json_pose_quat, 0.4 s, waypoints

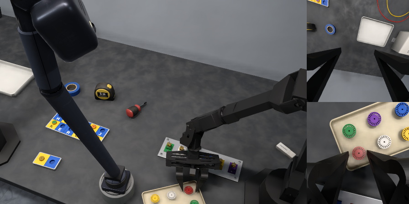R 44 -208 817, -40 -3 -92, -15 99 3, 36. L 397 470 1094, -3 0 -100, 0 100 0, 66. Camera -452 -210 1686, 68 15 -72, 21 -98 0
{"right": {"position": [0.044, -0.208, 0.817], "rotation": [0.203, 0.077, -0.976, 0.001], "gripper": 0.036}, "left": {"position": [0.397, 0.470, 1.094], "rotation": [0.015, 0.001, -1.000, -0.002], "gripper": 0.066}}

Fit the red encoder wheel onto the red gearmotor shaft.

{"right": {"position": [0.043, -0.204, 0.820], "rotation": [0.204, 0.074, -0.976, 0.003]}}
